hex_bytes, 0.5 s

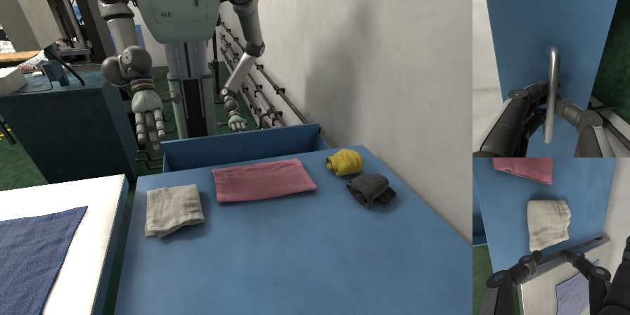R -225 380 539, 20 79 -58, 25 -61 -75, 24, tips 0 -22 145, 23 102 129, 0 20 146, -23 103 129. L 10 641 934, 20 28 -94, -5 96 27, 0, tips 0 5 143, 23 2 145, 0 -7 147, -23 2 145. Base. Camera 1378, -1 62 78, 100 2 0

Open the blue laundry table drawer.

8017FE7FA800800800CF38008008008008008008008008008008008007F9832753800800800FFF8008008008008008008008008008008087FF800800800
